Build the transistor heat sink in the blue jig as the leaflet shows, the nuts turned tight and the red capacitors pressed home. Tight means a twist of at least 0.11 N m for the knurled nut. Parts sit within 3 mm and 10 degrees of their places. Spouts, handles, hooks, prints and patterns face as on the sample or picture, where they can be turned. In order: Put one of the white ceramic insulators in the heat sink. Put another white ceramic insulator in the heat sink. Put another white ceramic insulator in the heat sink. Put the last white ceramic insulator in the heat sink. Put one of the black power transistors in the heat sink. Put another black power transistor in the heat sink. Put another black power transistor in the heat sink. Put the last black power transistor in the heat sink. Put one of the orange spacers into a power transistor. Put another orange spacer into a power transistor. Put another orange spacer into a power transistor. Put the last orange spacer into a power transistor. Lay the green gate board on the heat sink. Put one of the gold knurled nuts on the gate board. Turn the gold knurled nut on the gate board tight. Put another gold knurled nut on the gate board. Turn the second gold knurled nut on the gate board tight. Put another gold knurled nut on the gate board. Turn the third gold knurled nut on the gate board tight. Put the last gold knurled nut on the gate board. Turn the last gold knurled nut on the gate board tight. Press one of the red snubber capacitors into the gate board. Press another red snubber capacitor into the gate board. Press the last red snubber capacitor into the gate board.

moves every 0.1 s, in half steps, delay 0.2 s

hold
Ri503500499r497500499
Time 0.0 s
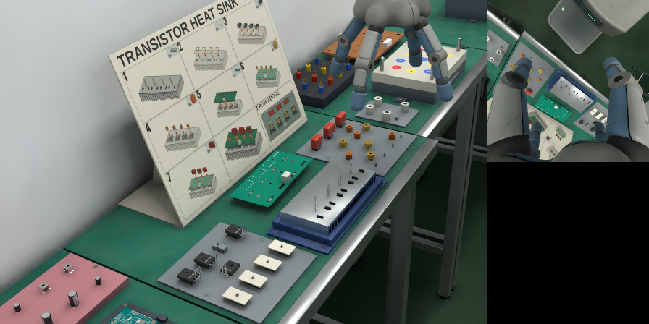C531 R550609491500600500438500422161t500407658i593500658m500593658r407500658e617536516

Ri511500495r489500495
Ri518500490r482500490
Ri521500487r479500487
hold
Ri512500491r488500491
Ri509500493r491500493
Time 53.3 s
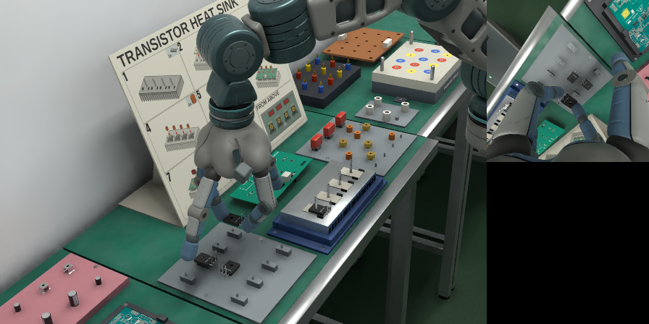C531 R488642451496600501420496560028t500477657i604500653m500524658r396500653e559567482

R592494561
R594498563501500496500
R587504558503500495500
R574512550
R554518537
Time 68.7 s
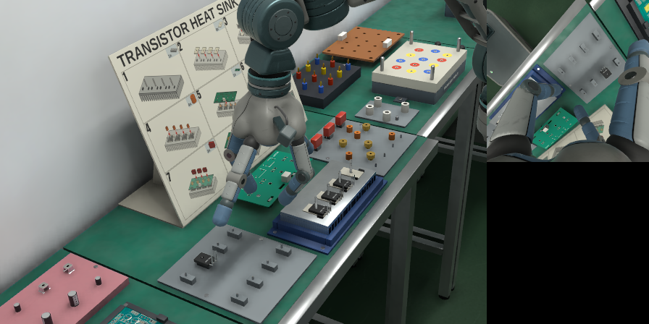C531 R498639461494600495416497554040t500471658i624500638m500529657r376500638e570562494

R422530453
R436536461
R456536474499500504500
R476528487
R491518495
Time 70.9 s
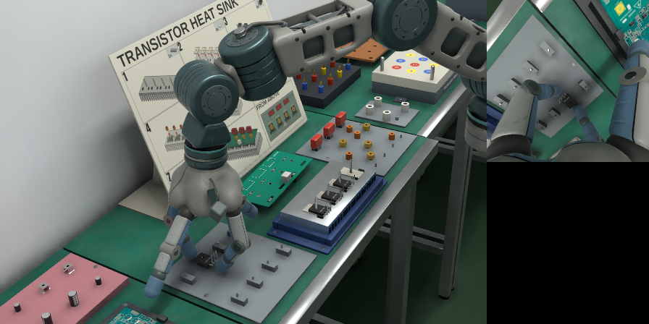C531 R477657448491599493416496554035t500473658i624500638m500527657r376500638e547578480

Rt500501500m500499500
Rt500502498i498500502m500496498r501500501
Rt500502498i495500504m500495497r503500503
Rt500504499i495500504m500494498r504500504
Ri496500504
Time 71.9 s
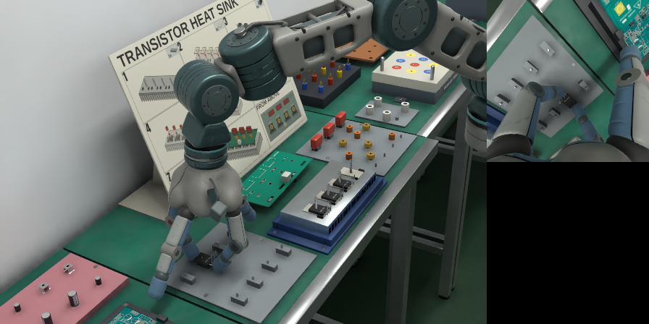C531 R477657448491599493416496554029t500477658i615500645m500524658r382500643e547578480

R509466507i496500503r507500505e514492512
R523458517500502498500i497500502r507500505e521480519
R543452534t500505498i500500499r507500505e541462534
R566454547
R577460559i497500502r502500501
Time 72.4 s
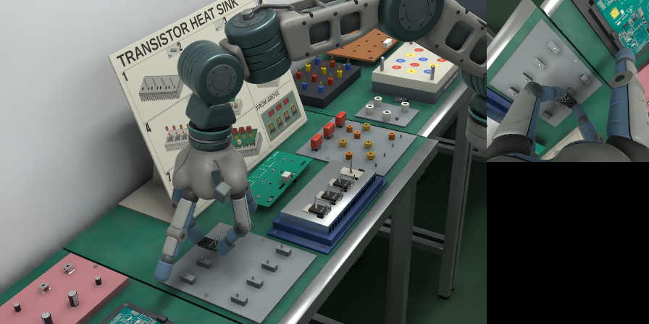C531 R480650451491599493417497555028t500477657i611500649m500524658r391500650e550576482

R582468563i493500504
R584476562
R588480564i495500503r502500501
R588484564i496500502
R586488564
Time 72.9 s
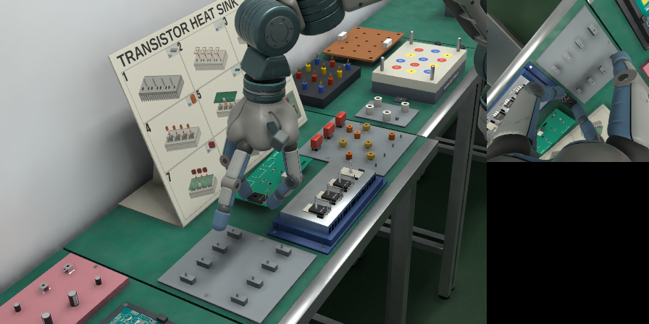C531 R500641466491599493417496555028t500477657i605500652m500524658r394500652e569563495

R587492566
R587494566r502500501
R587498566
R584504562
R577510555
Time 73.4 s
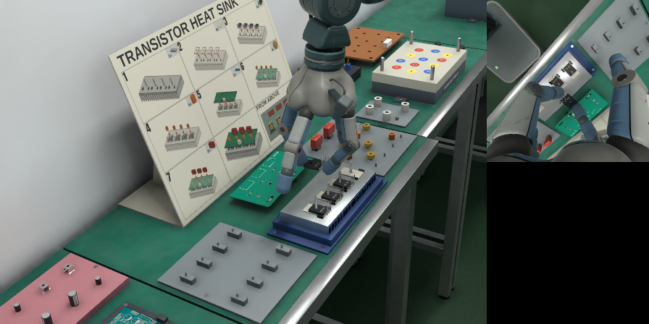C531 R523639483491599493417496555028t500477657i602500654m500524658r397500653e592553508

R563516545
R539520529
R516520514
R503514504500500500500
hold
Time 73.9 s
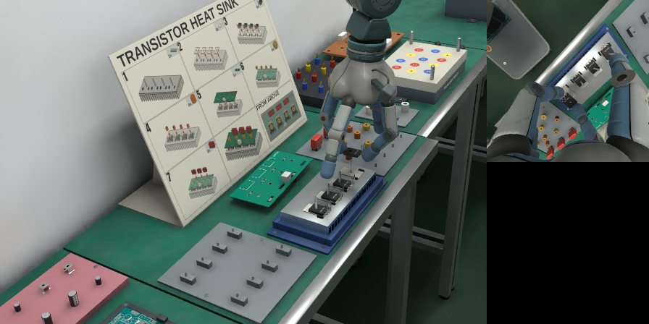C531 R538642495491599493417497555028t500477657i602500654m500524658r397500653e608550515

hold
R500498500
hold
R500502500
R500506498
R500508498
R500510500
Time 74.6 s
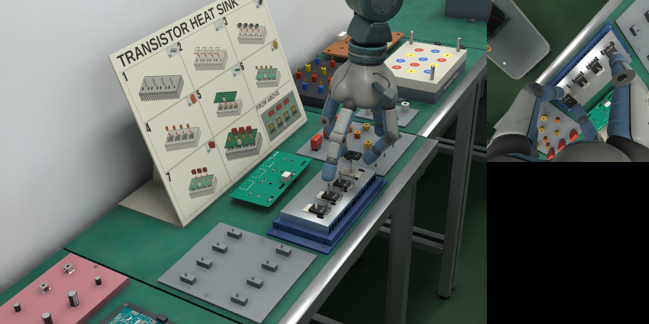C531 R539644495491599493417496555028t500477657i602500654m500524658r397500653e608550515

R500512500
R500514500
R500514500
R500516500
R500514500
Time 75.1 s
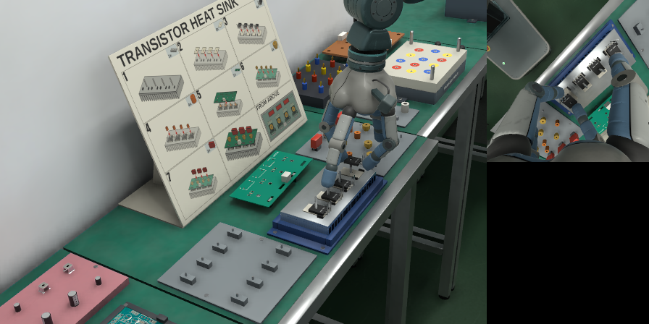C531 R538647495491599493417497555028t500477657i602500654m500524658r397500653e607550515

R500512500
R500508500
hold
hold
hold
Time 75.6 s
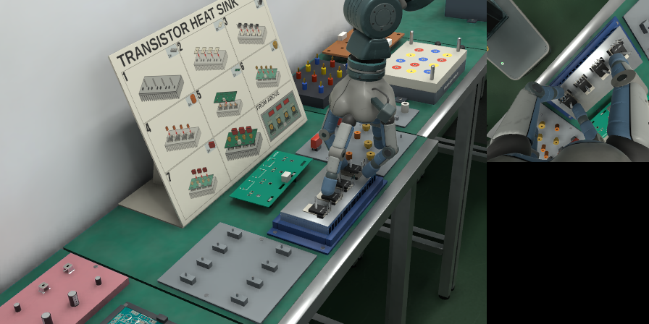C531 R538650495491599493417497555028t500477657i602500654m500524658r397500653e605551515

Rt500502499m500495498
Rt500501500m500501500
Rt500498500m500502500
Rt500496500m500504500
Rt500496500
Rt500497500i505500497r495500497
Ri512500492r487500492
Rt500499500i517500489r486500490
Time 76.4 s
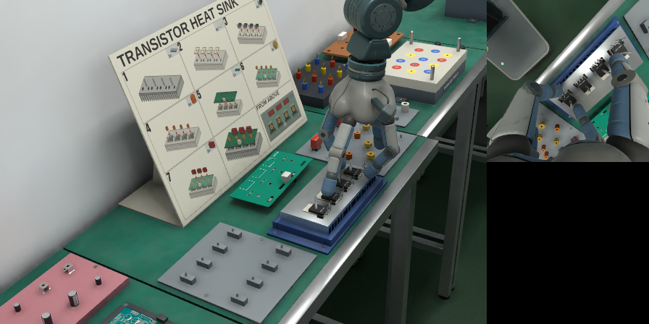C531 R538650495491599493417496555036t500474657i602500654m500528658r397500653e605551515

Ri515500490r486500490
Ri511500492r490500492
Ri506500495r493500494
hold
Ri502500498r498500498
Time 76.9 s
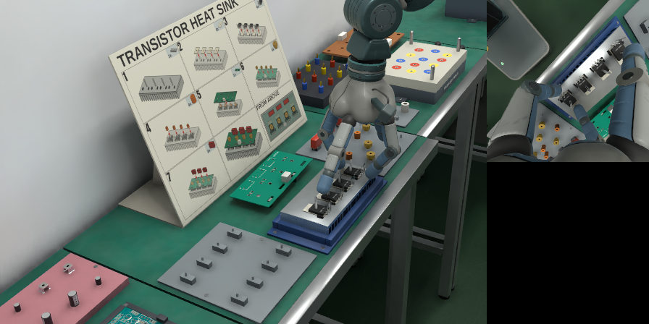C531 R538650495491599493417496555038t500472657i620500641m500529658r380500642e605551515

R500498500
R500490500
R500480500
R500470500500498500500
R501462504500492500500t500505500m500494500
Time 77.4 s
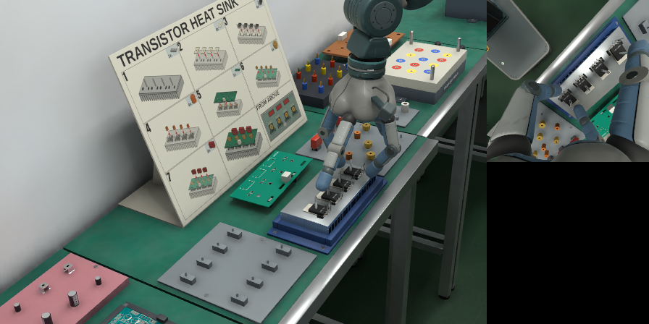C531 R539649495491599493417497555038t500472657i624500638m500529658r376500639e606551515

R500464524502468498500
R501472546503440495500t500505500m500494500
R501490561505426495500t500505500m500494500
R501508564505424495500t500503499i499500501m500494498r501500500
R501520564508426497500t500502500i501500500m500497500r500500499e486514512
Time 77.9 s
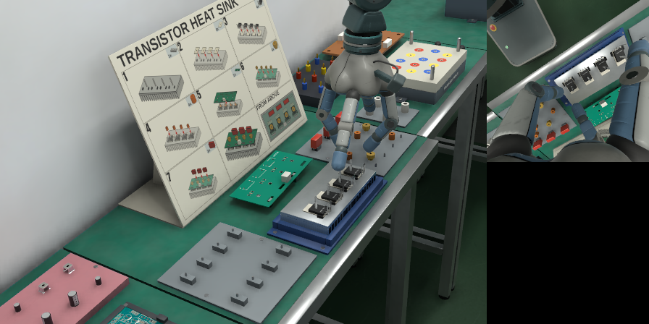C531 R539641501495600493404497528027t500477658i624500638m500523658r376500638e608550517

R501528563508424499500t500501500
R502536556508424501500r499500499
R501540548508428501500r501500501
R501538532506444501500
R500528516504462501500r500500501
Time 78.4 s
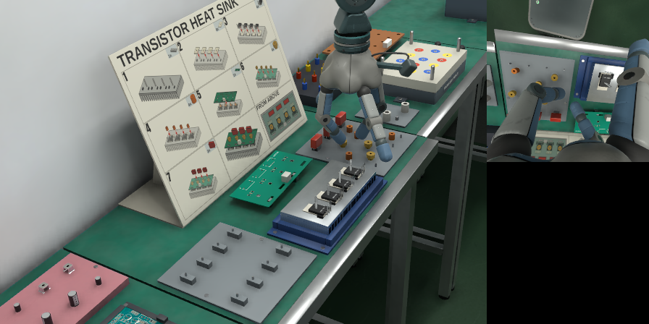C531 R539648517500600497408499461020t500480657i624500638m500519658r376500638e605552520

R501516506502480502500
Rr499500499
hold
hold
hold
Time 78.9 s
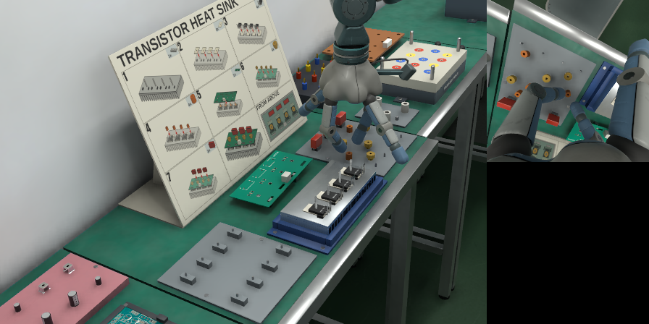C531 R539653520500600500420499440020t500480657i624500638m500519658r376500638e603553520

R500508500
R500516500
R500522500
R502522500
R502518500
R500512500
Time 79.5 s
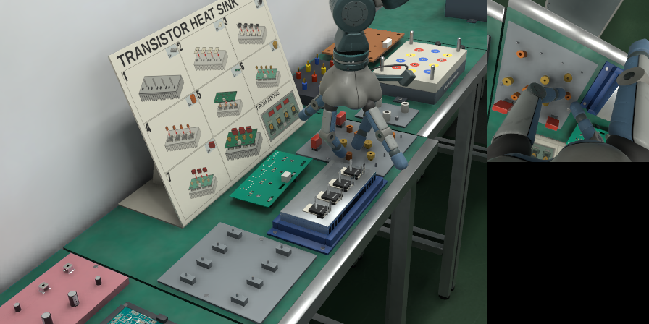C531 R539656520500600500420500440020t500480657i624500638m500519658r376500638e602554520

hold
R500502500
Rt500505500m500494499
hold
Rt500505500m500494500
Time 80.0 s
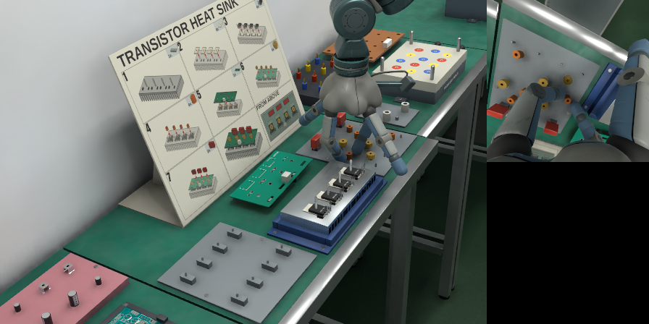C531 R539658520500600500420499440020t500481657i624500638m500519658r376500638e601555520

Rt500505500m500495500
Rt500505500m500498500
Rt500501499i499500501m500498498r501500501
Ri498500502r502500502
Ri497500502r503500502
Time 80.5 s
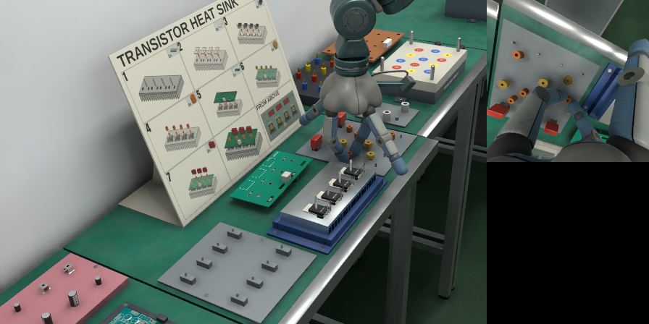C531 R539658520500600500420499440008t500487658i624500638m500514658r376500638e601555520

Ri498500502r502500502
Ri497500502r503500502
Ri497500503r503500503
hold
R500494500t500503498i496500503m500495498r504500503
R500486500t500504498i497500502m500494498r503500502
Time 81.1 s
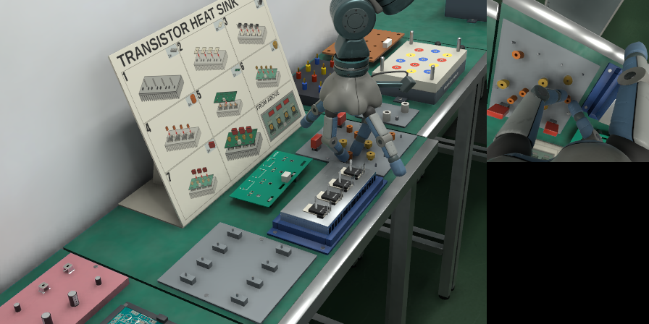C531 R539658520500600500420499440009t500486657i620500642m500513657r380500642e601555520

R497472494i497500503r503500503
R494456485i494500505r506500504
R487446464r506500504
R475444439i498500501r504500503
R466450418i502500498r505500503
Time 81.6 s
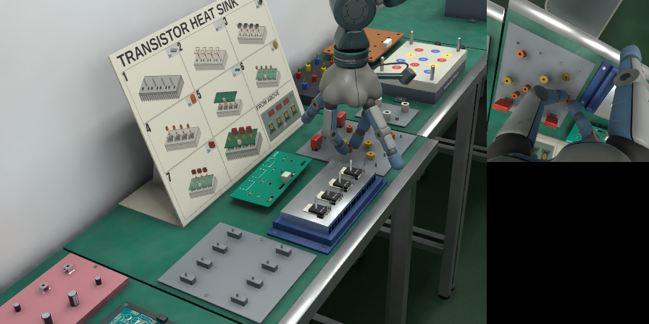C531 R539654520499600500420499440008t500486657i616500645m500513657r384500645e603553520

R462458407500500498500
R461468403
R461476401
R461484401
R461490399
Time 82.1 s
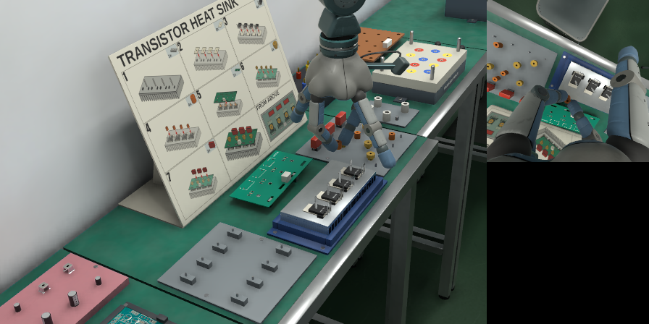C531 R531640498500600500420500440008t500486657i614500646m500513657r393500651e597552513

R462498407e451518459
R466508418e454520460
R477516441e467518470
R487522468
R496518488
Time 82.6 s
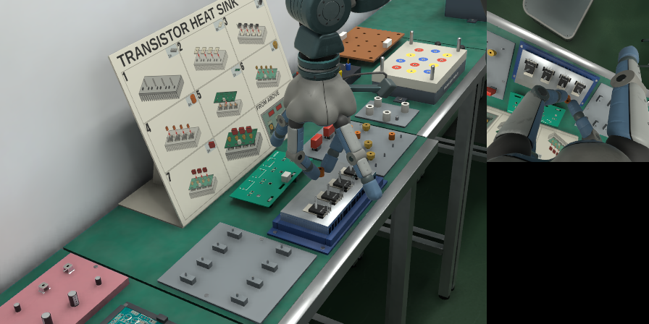C531 R521639474501600500420500440008t500486657i615500646m500513657r393500651e585556502

hold
hold
hold
R500504502
R500508500
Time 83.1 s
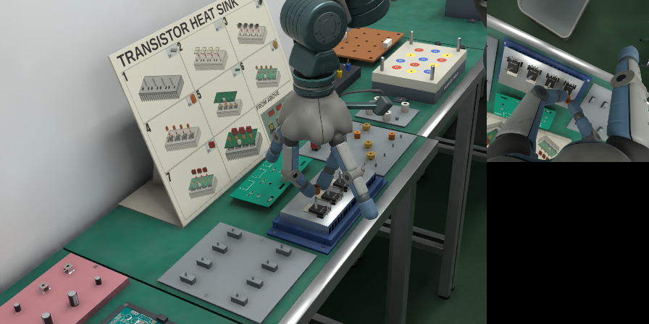C531 R519642469500600500420500440008t500486657i615500646m500513657r393500651e582558499

R500510500
R500512500
R500514500
R502516500
R502516500
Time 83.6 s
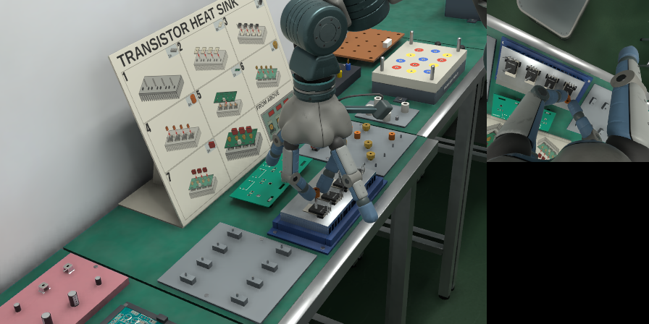C531 R519644469500600500420500440008t500486657i615500646m500513657r393500651e582558499

R500516502
R500514500t500502499m500494496
R500510500
R500506500
hold
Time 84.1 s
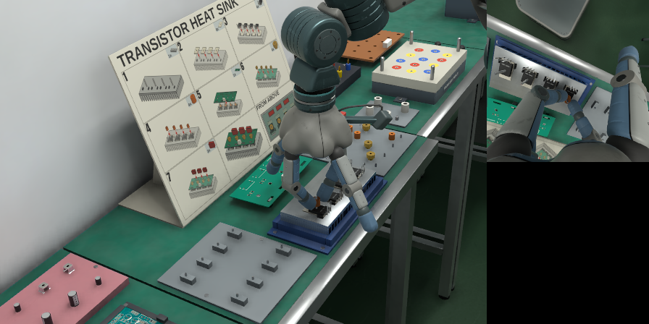C531 R519648469500600500420500440007t500486657i615500646m500513657r393500651e581559499

hold
hold
Rt500502499m500498499
Rt500499500m500499500
Rt500498500m500502500
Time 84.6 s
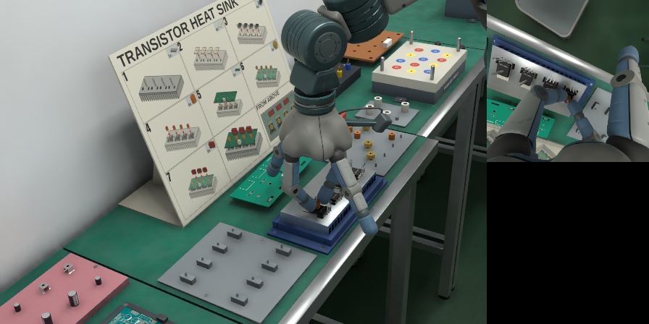C531 R519649469500600500420500440008t500486657i615500646m500512656r393500651e580559499

Rt500497500m500502500
Rt500498500
Rt500499500
Ri505500496m500502500r492500495
Ri507500495m500503500r488500492
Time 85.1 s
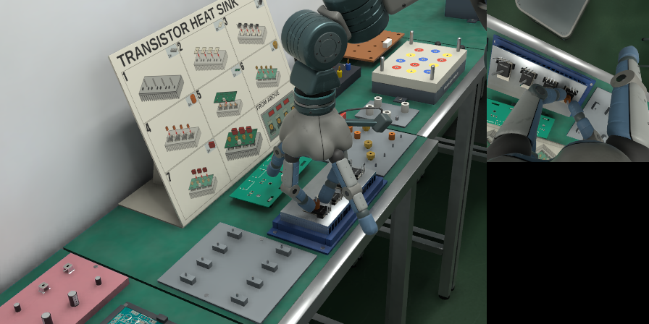C531 R519649469500600500420500440013t500483657i615500646m500514657r393500651e580559499

Ri506500495m500503501r487500491
Ri505500495r491500492
Ri504500496r494500495
R500498500t500499500
R500490500r498500498
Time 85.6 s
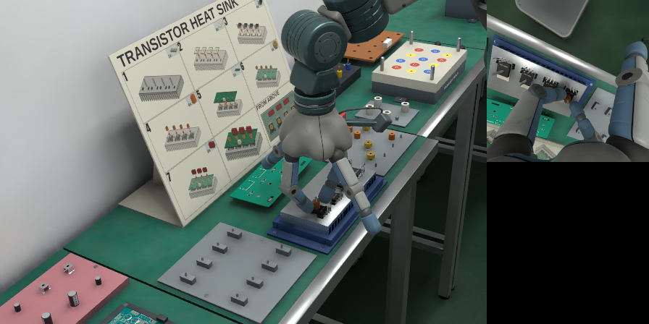C531 R519649469500600500420500440016t500483657i622500640m500518657r379500641e580559499

R500480500
R503468504r499500499
R504460514500502500500t500499500m500502500
R516460540500506500500
R527468571500510500500
